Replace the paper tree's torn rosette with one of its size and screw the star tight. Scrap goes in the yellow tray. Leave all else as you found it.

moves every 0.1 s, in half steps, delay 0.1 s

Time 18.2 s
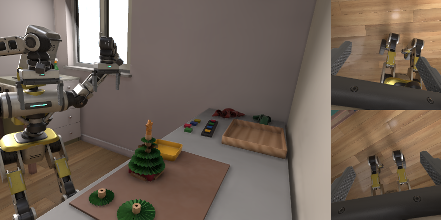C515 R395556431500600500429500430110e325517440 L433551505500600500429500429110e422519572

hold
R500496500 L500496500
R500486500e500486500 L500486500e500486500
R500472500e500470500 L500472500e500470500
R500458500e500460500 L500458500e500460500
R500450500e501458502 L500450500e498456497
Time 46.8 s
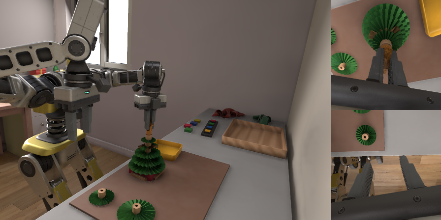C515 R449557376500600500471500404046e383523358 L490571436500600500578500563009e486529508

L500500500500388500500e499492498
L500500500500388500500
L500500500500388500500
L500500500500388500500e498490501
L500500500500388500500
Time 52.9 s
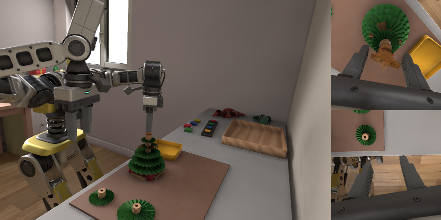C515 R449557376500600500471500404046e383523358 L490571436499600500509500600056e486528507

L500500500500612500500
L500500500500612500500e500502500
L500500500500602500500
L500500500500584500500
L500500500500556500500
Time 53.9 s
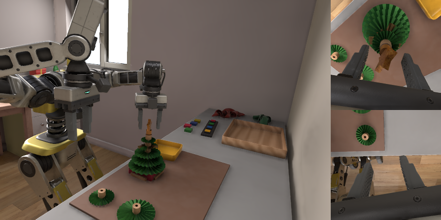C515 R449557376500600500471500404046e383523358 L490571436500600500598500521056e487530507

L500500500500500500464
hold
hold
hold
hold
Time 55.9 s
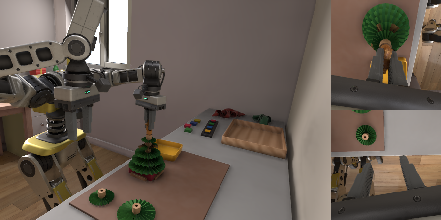C515 R449557376500600500471500404046e383523358 L490571436500600500412500548009e486526508

L500500500500388500500
L500500500500388500500
L500500500498388501500
L500498500498388501500e498488504
L500498500500388500500
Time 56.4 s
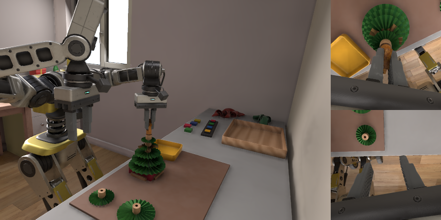C515 R449557377500600500471500404046e383523358 L491571436500600500414500449009e485524508

L500498500501388502500
L498500501501388502500e496488501
L498500501500388500500
L500498500500388500500
L500500500500388500500e497488502
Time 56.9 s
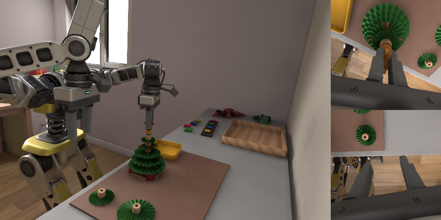C515 R449557376500600500471500404046e383523358 L490571436500600500500500400009e484521508

L500500500500388500500
L500498500500388500500
L500500500500388500500e494484502
L500500500500390500500
L500498500500406500500
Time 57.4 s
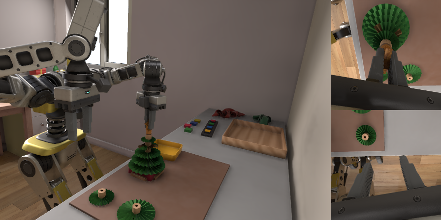C515 R449557377500600500471500404046e383523358 L491571436500600500580500440009e484518508

L500498500500428500500
L500498500500460500500
L500496500500486500500
L500494500
L500494500
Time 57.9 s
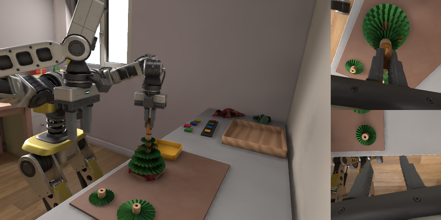C515 R449557376500600500471500404046e383523358 L491570436500600500598500480009e483516508

L500496500
hold
hold
L500488500
R501500502 L500476500e492482499
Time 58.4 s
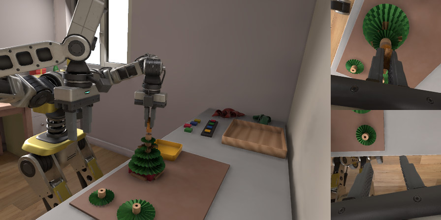C515 R449557376500600500471500404046e383523358 L491569436500600500598500480009e483516508

R506500508 L503460508
R511500517 L509452521
R523500533 L521456549
R534500550 L532470576
R548500567 L542482595
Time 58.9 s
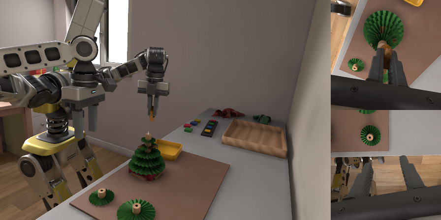C515 R453557381500600500471500404046e385521359 L493559444500600500598500480009e482511513

R555500579 L545492599e517494593
R558502584e573446531 L545498602500500500500
R558502584e575450537 L543500603
R558502584e576458542 L545500602
R560502585e577464546 L545500602
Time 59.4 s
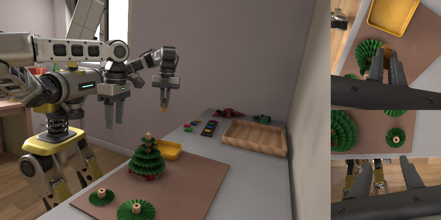C515 R469557405500600500471500404046e407506368 L506557473500600499598500480009e486510543

R560502585e578470551 L545500602
R558506584e576478555 L545500602
R556512581e573486557 L544500601
R555516576e569494555 L541500597
R548522567e560500550 L538500587
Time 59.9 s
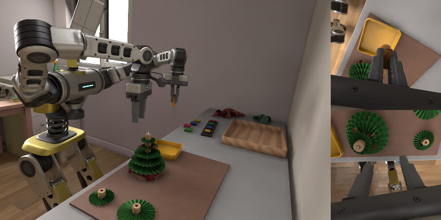C515 R484560427500600500471500404046e428500383 L518557501500600500598500480009e483514563

R538530554e548506541 L532500576
R524534534e534510527 L528500562
R515534519 L522500547
R506526508 L515500532
R501518502 L508500519
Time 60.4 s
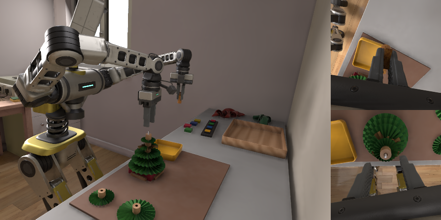C515 R491567436500600500471500404046e436502390 L524557515500600500598500480009e481517571

hold
L501500502
hold
hold
R500512500
R500524497
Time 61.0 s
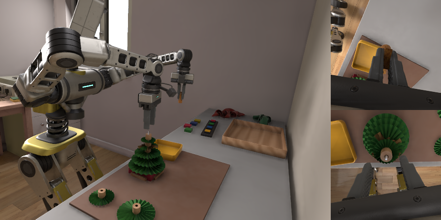C515 R491570436500600500471500404046e437503390 L525557517500600500598500480009e480517572

R500534497
R500538500
R500536500
R500528500
R500520500
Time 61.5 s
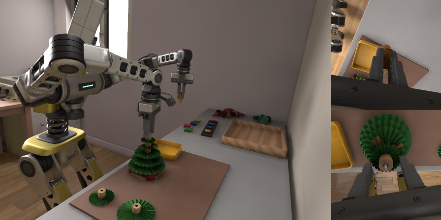C515 R491578436500600500471500404046e438507389 L525557517500600500598500480009e480517572

R500514500
hold
hold
R500500500500500500475
hold
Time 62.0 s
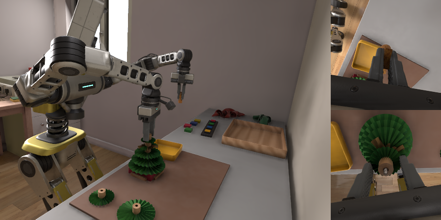C515 R491580436500600500471500404045e439508389 L525557517500600500598500480009e480517572

hold
R500500500500500500497
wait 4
R500490500e497490502
R500476500e494484505
R500452500
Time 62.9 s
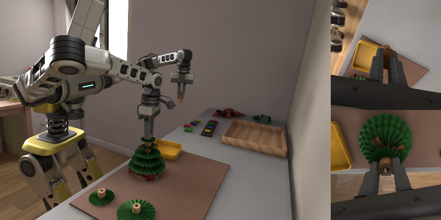C515 R491578436500600500471500404023e438506389 L525557517500600500598500480009e480517572

R502436499
R510430490
R518438478
R538458455
R556480433e511512501
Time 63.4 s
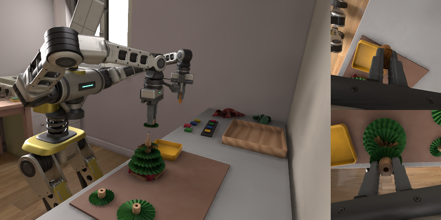C515 R495562431500600500471500404023e436503389 L525557517500600500598500480009e480517572

R568506421e520522502
R568524421e527532505
R561548426e531542504
R556566435
R546584446
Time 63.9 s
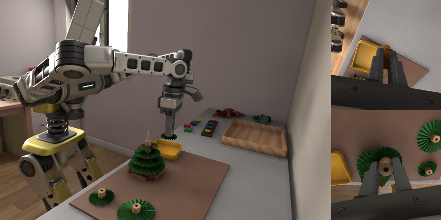C515 R510569413500600500471500404023e441510390 L525557517500600500598500480009e480517572

R536596459
R525602470
R518602481
R511594489
R507584492
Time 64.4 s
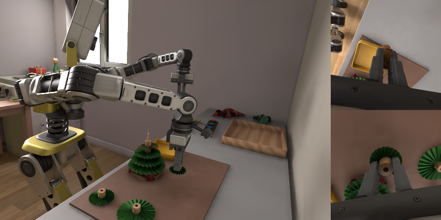C515 R518594404500600500471500404023e448525390 L525557517500600500598500480009e480517572

R503566495e508530504
R502552499e507522505
R501534502e505518503
R500520500e501508502
R500508500
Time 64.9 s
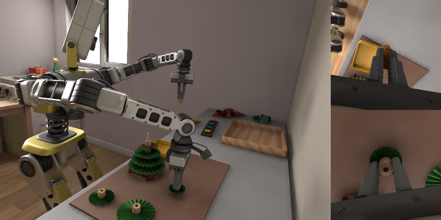C515 R519609403500600500471500404023e451534392 L525557517500600500598500480009e480517572

hold
hold
hold
R500508500
R502516499
R502520499
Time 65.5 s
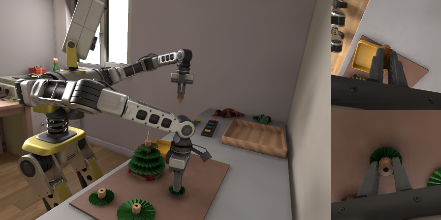C515 R519611403500600500471500404023e451534392 L525557517500600500598500480009e480517572

R500516500
R500512500
R500506500500500500523
R500502500
hold
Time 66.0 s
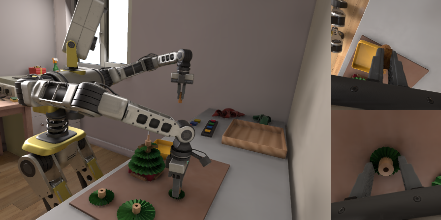C515 R519614403500600500471500404046e451537392 L525557517500600500598500480009e480517572

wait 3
R500490500
R500476500
R500454500
R498434501
R497414502
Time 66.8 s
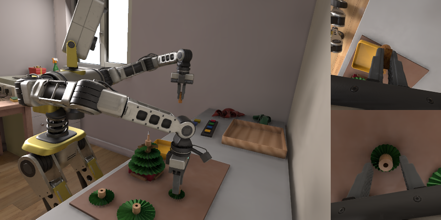C515 R519607403500600500471500404046e450532391 L525557517500600500598500480009e480517572

R493400508
R487394516
R480396523
R472404532e477440500
R463412544e473440501
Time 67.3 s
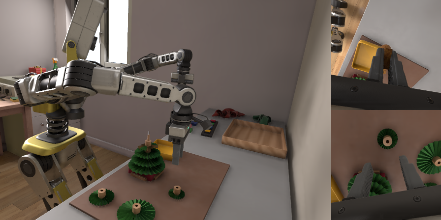C515 R516583406500600500471500404046e446520390 L525557517500600500598500480009e480517572

R450428560e470446498
R440446570e469454496
R436466574e472462497
R435484576e479470499
R440500570e486478501
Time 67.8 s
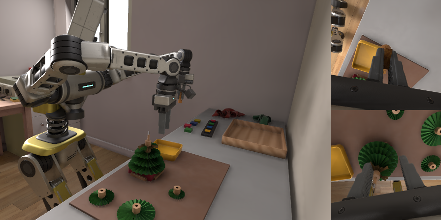C515 R502566422501600500471500404046e438506389 L525557517500600500598500480009e480517572

R450514560e492486503
R465528540e500496503
R480534523 L500500500
R490530510
R498520504
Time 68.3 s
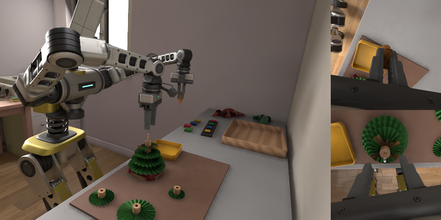C515 R491570436500600500471500404046e436503390 L525557517500600500598500480009e480517572

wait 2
R500500500
hold
R500502500
R499514498
R499530498
